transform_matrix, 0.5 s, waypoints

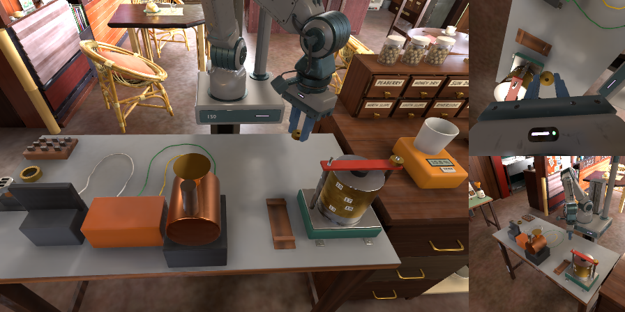R 523 146 281, 0 -1 -100, -87 -50 1, 29. Base. Camera 998 -55 659, -72 7 -69, 7 100 3
matrix: 0.499 -0.866 -0.004 0.523 -0.866 -0.499 -0.007 0.146 0.004 0.007 -1.000 0.281; gripper: 0.029
base: 0.000 0.000 0.000

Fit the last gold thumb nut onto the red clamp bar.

matrix: 0.742 -0.670 -0.006 0.571 -0.670 -0.742 -0.007 0.225 0.001 0.009 -1.000 0.288; gripper: 0.000
